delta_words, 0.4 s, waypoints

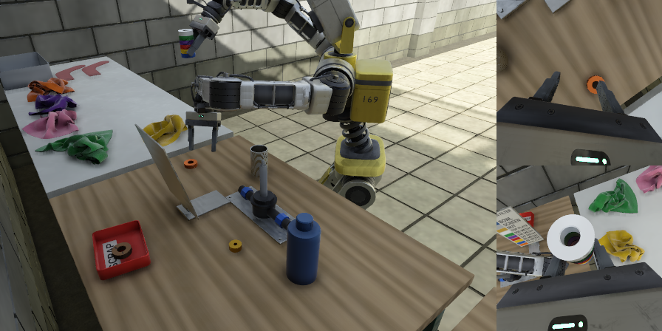R -213 273 1237, -61 71 -35, -50 0 87, 46. L -174 565 1087, -8 93 -37, -98 -1 21, 69. Base. Camera 644, -2 51 86, 100 3 0

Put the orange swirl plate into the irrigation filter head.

R up 1 tipaway 0 close 10 L left 28 down 16 away 35 tipnear 13 cw 29 tipleft 7 B500500500
